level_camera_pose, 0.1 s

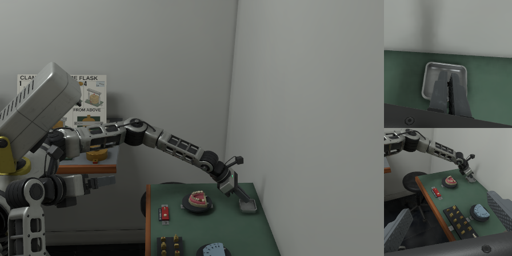R -227 609 898, 47 39 79, 86 -38 -33, 110. L 238 931 1305, 71 70 -6, -9 0 -100, 5. Camera 975, 2 44 90, 100 -4 0
R443652475547539579586462467110 L559733576571570494491500400005

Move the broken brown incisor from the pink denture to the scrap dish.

L560733576571570494491500400000
